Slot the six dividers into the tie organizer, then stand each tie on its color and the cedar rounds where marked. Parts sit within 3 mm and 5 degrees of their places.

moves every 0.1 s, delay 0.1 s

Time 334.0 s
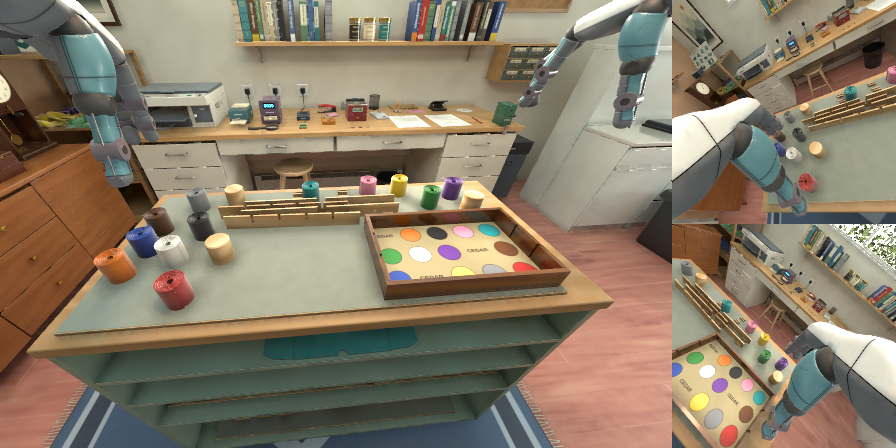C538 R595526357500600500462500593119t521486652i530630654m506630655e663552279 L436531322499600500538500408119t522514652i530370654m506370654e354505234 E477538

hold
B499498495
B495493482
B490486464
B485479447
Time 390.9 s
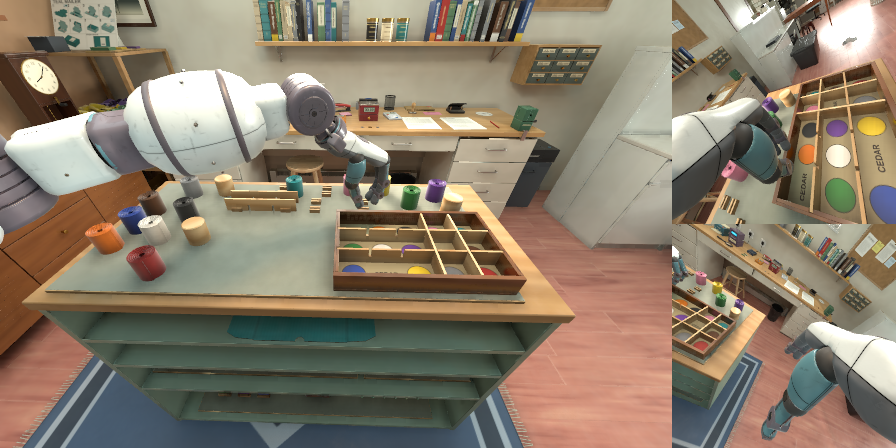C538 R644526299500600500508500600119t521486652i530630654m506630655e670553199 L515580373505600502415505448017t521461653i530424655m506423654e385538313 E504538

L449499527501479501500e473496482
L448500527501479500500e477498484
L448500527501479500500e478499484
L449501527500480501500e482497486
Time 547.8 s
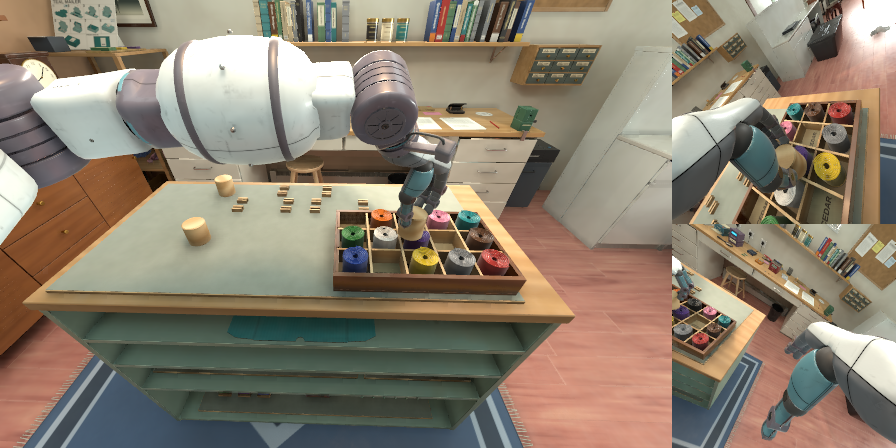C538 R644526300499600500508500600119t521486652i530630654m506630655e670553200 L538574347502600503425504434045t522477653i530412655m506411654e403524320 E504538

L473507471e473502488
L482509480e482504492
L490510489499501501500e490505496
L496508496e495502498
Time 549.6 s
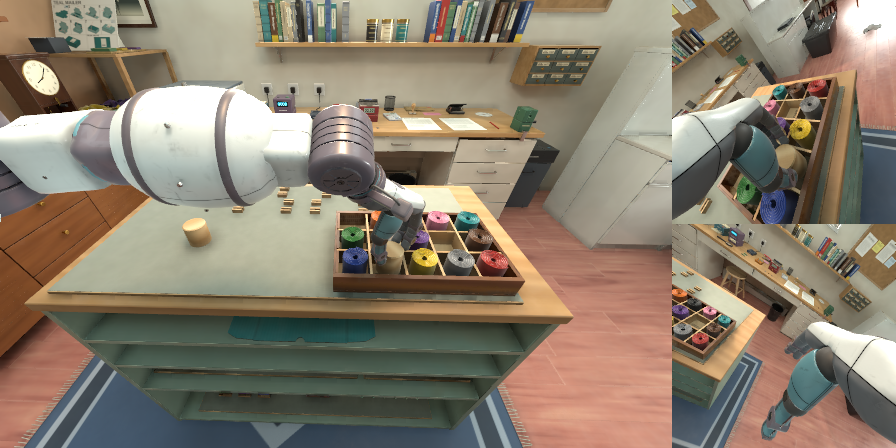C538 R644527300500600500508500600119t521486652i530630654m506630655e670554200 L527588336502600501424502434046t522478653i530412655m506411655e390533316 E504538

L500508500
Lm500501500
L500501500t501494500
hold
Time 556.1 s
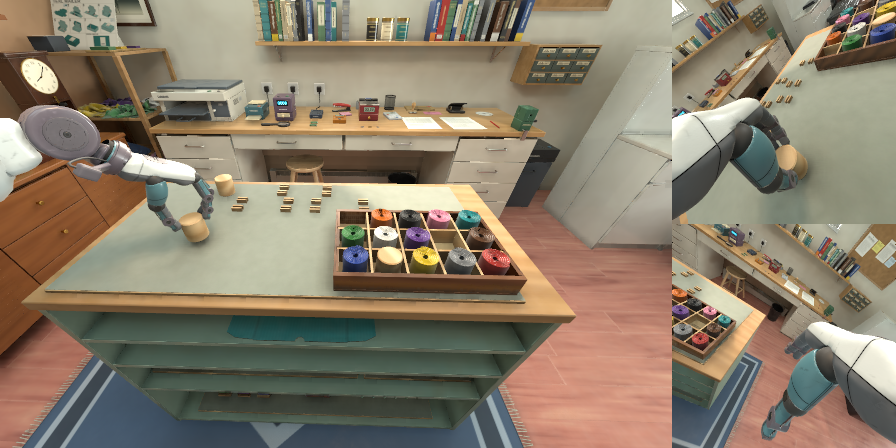C538 R644526299500600500508500600119t521486652i530630654m506630655e670553199 L415588366502600501431502428045t521480653i530415655m505415655e333540252 E504538

L534463502e509488521
L547472503e512488527
L555482504500499500500e517490534
L558491504e519494536
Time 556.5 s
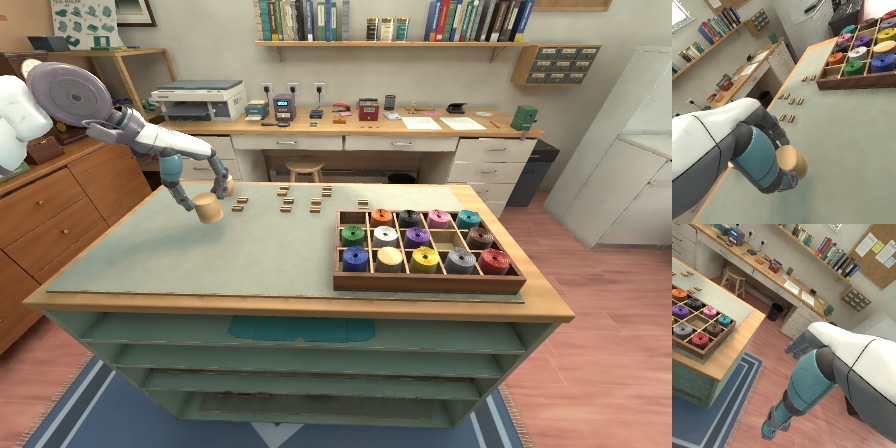C538 R644526299500600500508500600119t521486652i530630654m506630655e670552200 L429574367502600501431502427045t521480653i530415655m505416655e336536260 E504538

L559496504e521492536
L559499503500499500500
L559498504
L559501503
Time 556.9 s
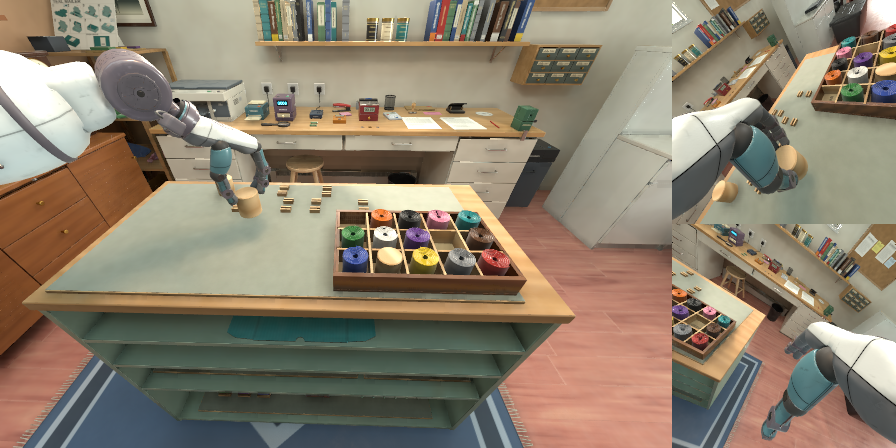C538 R644526300500600500508500600119t521486652i530630654m506630655e670553200 L453573368501600501433502426045t521480653i530415655m505416655e345534275 E504538

L559500504e530494537
L558500503501499499500e533491536
L558500503e536492536
L559500503e539493536
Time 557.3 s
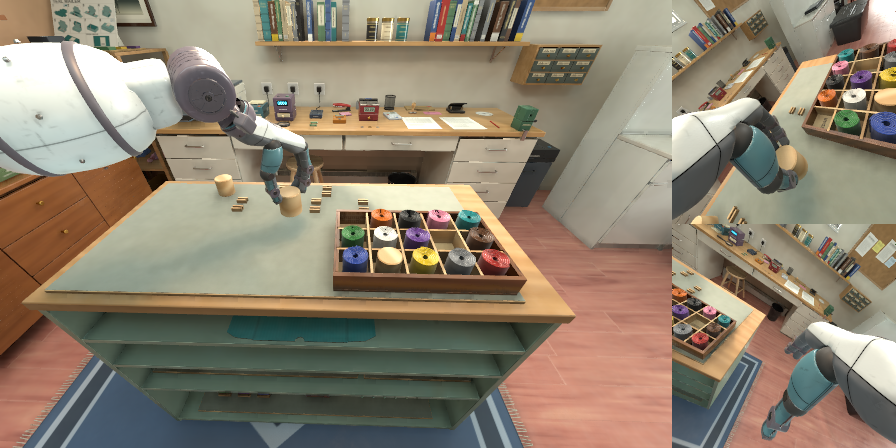C538 R644526300500600500508500600119t521486652i530630654m506630655e670553199 L477573370501600501433502425045t521480653i530415655m505416655e358531291 E504538

L559501504500499500500
L557502504
L551505503e539497528
L542507502e531498521
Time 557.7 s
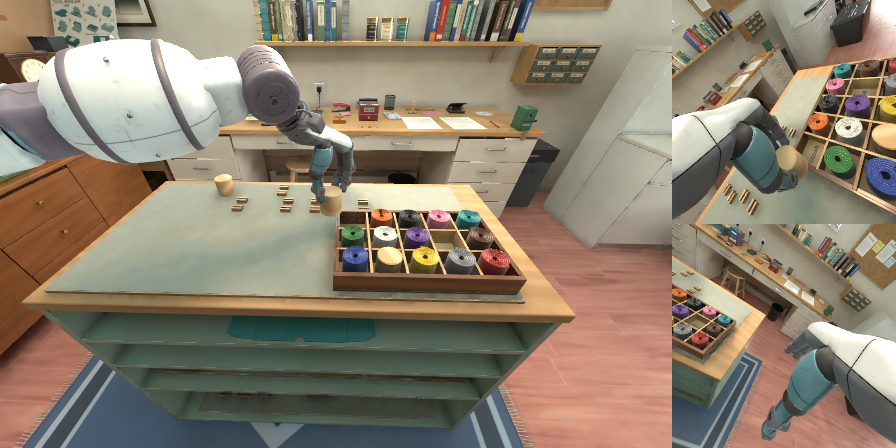C538 R644526299500600500508500600119t521486652i530630654m506630655e670552199 L500574371501600501434501425045t521480653i530415655m505416655e374529305 E504538

L528509501
L515512501
L506507501
L501503500
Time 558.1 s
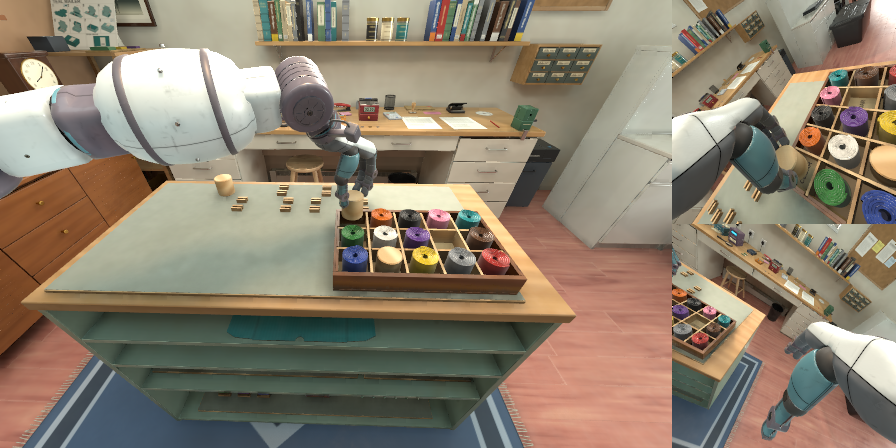C538 R644526299500600500508500600119t521486652i530630654m506630655e670552199 L511577371501600501434502425045t521480653i530415655m505416655e384529312 E504538

hold
hold
L500500500500499500500
hold
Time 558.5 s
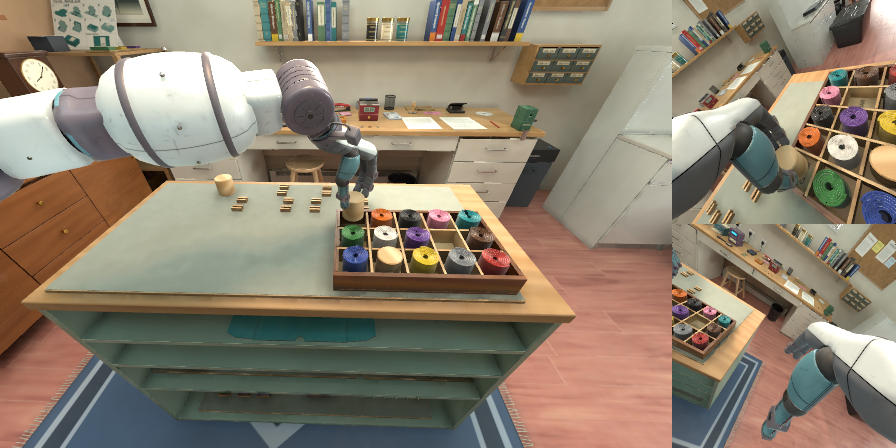C538 R644526299500600500508500600119t521486652i530630654m506630655e670552200 L511577371501600501434502425045t521480653i530415655m505416655e384529312 E504538

hold
hold
L501507501499500501500t500490499i500506499m501503499
L502516502498500502500t500491499m501502499
L502525502i500505499
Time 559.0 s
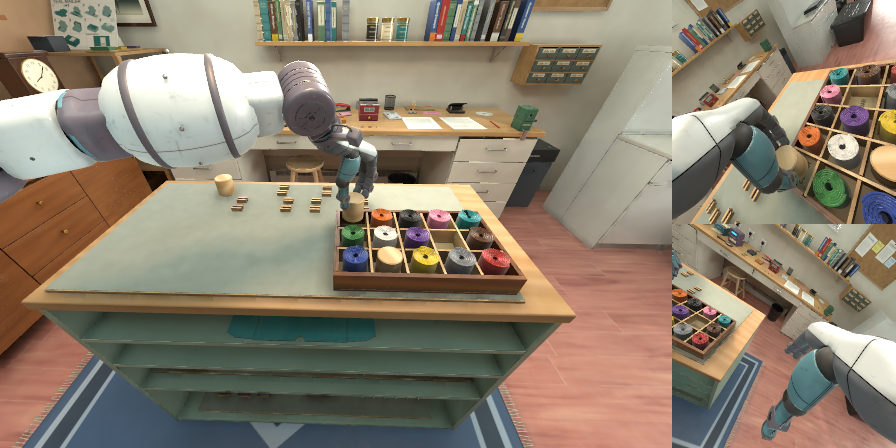C538 R644525299500600500508500600119t521486652i530630654m506630655e670552200 L511579372501600501435501424045t521480653i530415655m506415655e384530312 E504538

L501528501t501492499e502511502
L500524500499500500500e501509501
L499516500t501493499e499507500
L500507500i500505499e500503500
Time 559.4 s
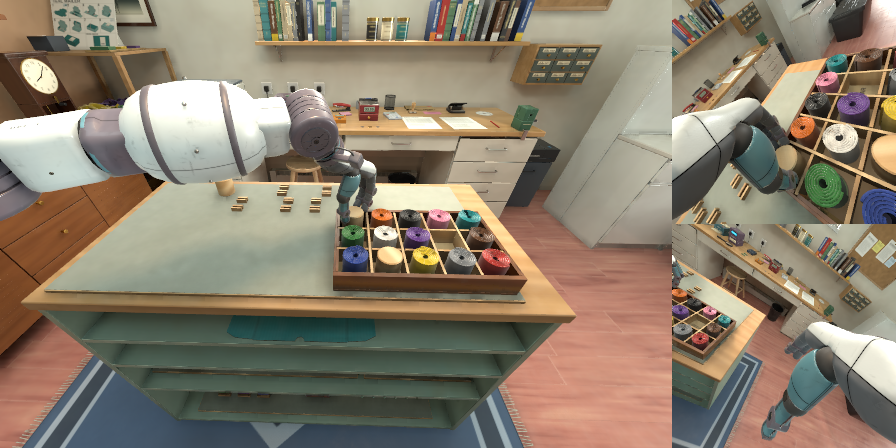C538 R644526299500600500508500600119t521486652i530630654m506630655e670553199 L511589372500600499435499424045t521480653i530415655m506415655e386534313 E504538

Lm500502500
hold
hold
Li499504499
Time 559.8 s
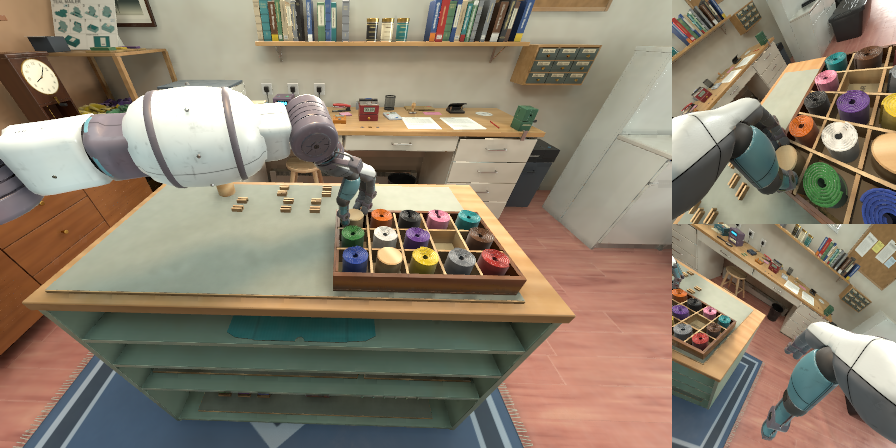C538 R644526300500600500508500600119t521486652i530630654m506630655e670553200 L511591372500600499435499424045t521480653i530415655m506415655e386535313 E504538

hold
hold
Lt500497500i500502500m500501500
L500501500500501500500t500501500i501500500m500501500
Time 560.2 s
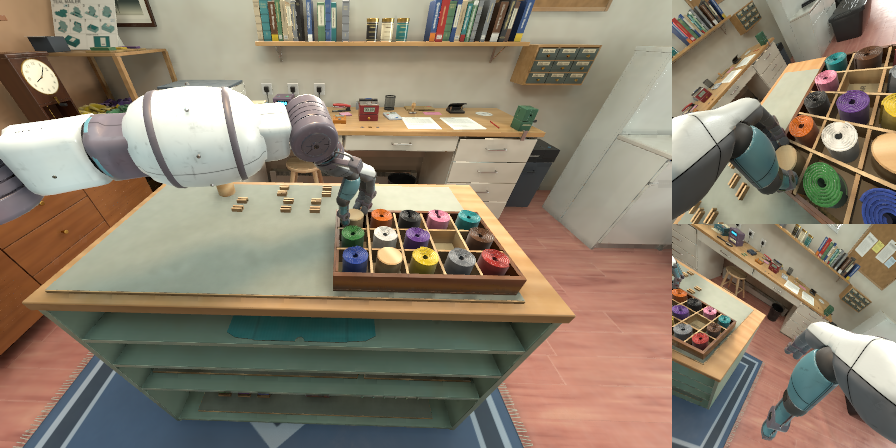C538 R644526300500600500508500600119t521486652i530630654m506630655e670553200 L511591372500600499435499424045t521480653i530414655m506415655e386535313 E504538

Lm500499500
Li500499500
Lt500501500m500498500
L500500500i500498500m500497500
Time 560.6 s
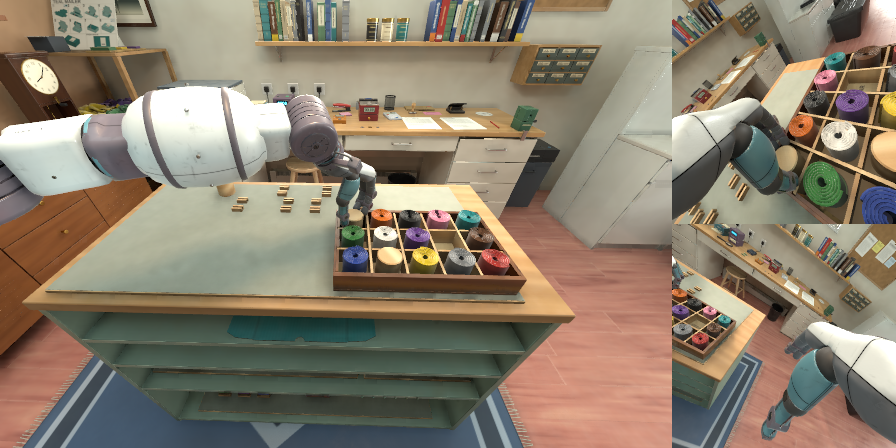C538 R644526299500600500508500600119t521486652i530630654m506630655e670553200 L511591372500600499434499425048t521482653i530414655m506415654e385535313 E504538

Lt500505500i500495500m500493501
L500498500t500506500i500489500m500485500
L500492500t500507500i500487500m500481500
L501485498t500503500m500486499
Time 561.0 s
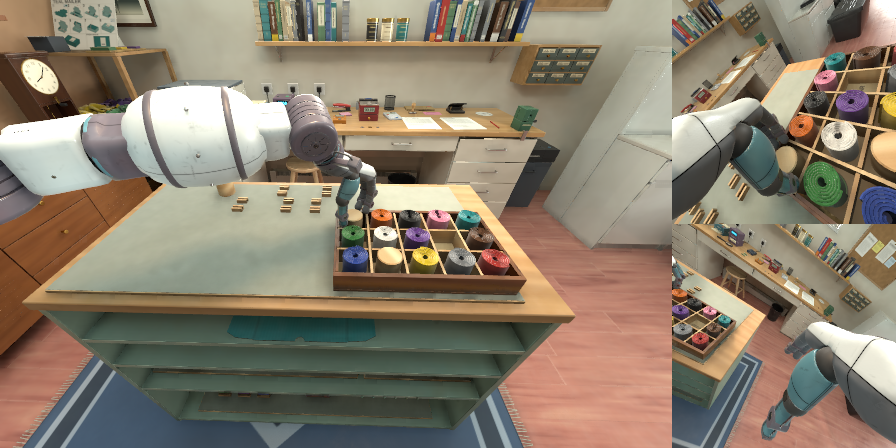C538 R644526299500600500508500600119t521486652i530630654m506630655e670553200 L511590372500600499434499425063t521487653i530405655m506404655e385535313 E504538

L507479486500501500500t501500500m500497500
L513478472501503500500t500498500m500503500
L519484459501504500500t500497500e501488500
L522491452501505499500t500497500m500502500e503491501
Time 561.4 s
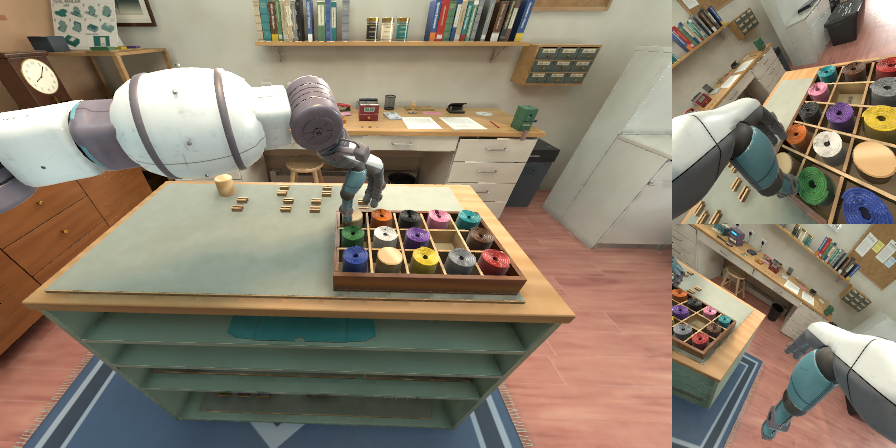C538 R644526299500600500508500600119t521486652i530630654m506630655e670553200 L515582365500600500432500426070t521488653i530399655m506397654e386532313 E504538

L524498448500505499500e506495503
L523502449500505499500e508498504
L520506455500504500500
L517509463500504500500
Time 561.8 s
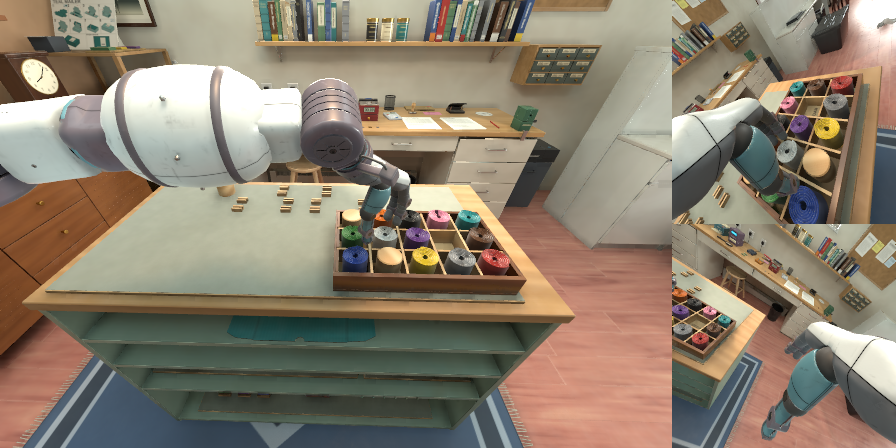C538 R644526300500600500508500600119t521486652i530630654m506630655e670553200 L524582344501600501428502431067t521486653i530399655m506398654e388530314 E504538

L511513477
L505512490
L500508498
hold
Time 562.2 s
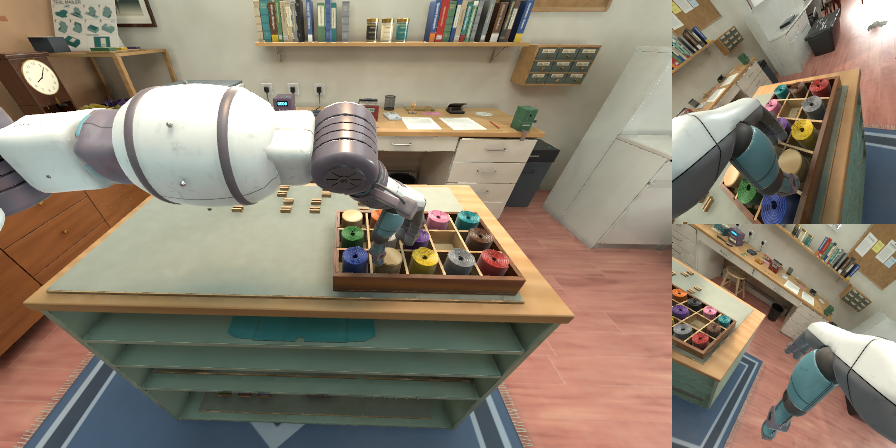C538 R644527300500600500508500600119t521486652i530630654m506630655e670553200 L528586336501600501426502433067t521486653i530399655m506398654e391532316 E504538

L500500500
hold
hold
hold
